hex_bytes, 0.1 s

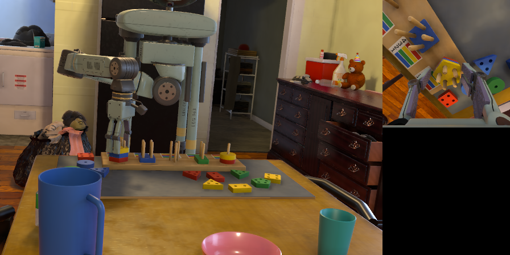R -197 377 1464, 0 100 0, -39 0 -92, 67. Base. Camera 451, 2 20 98, 100 -8 0

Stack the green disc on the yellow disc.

8007FF7BC8008008006FF800800800
